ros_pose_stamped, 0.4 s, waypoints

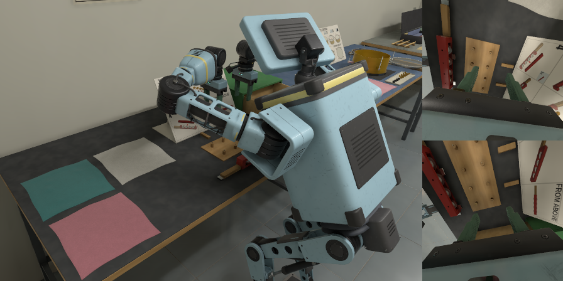R 468 -71 201, 0 1 -100, 100 -2 0, 60. L 469 116 204, 1 0 -100, 100 -1 1, 60. Base. Camera -392 963 749, 61 -60 -51, -69 -73 3
right_pose: {position: {x: 0.4677, y: -0.0712, z: 0.2007}, orientation: {x: -0.714, y: -0.700, z: -0.002, w: 0.001}}
right_gripper: {position: 0.0603}
left_pose: {position: {x: 0.4691, y: 0.1165, z: 0.2042}, orientation: {x: 0.710, y: 0.704, z: 0.001, w: 0.003}}
left_gripper: {position: 0.0604}
base: {forward: 0.0000, left: 0.0000, turn_left: 0.000}

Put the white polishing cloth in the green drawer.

right_pose: {position: {x: 0.4675, y: -0.0710, z: 0.2007}, orientation: {x: -0.714, y: -0.700, z: -0.002, w: 0.001}}
left_pose: {position: {x: 0.4690, y: 0.1167, z: 0.2042}, orientation: {x: 0.710, y: 0.704, z: 0.001, w: 0.003}}
base: {forward: 0.0065, left: 0.0704, turn_left: -0.002}
